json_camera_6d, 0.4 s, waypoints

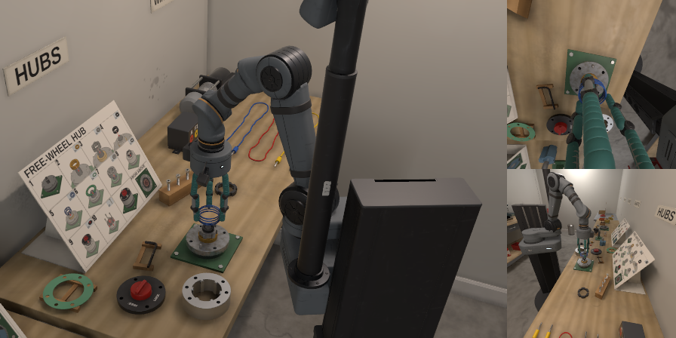R -115 110 1443, -6 83 55, 82 -27 50, 59. Base. Camera 1013, 7 -83 -55
{"arm": {"position": [-0.115, 0.110, 1.443], "rotation": [-0.564, -0.485, 0.669, 0.823, -0.267, 0.501], "gripper": 0.059}, "base": [0.000, 0.000, 0.000]}

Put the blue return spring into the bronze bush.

{"arm": {"position": [-0.117, 0.129, 1.449], "rotation": [-0.571, -0.482, 0.664, 0.818, -0.271, 0.507], "gripper": 0.056}, "base": [0.000, 0.000, 0.000]}
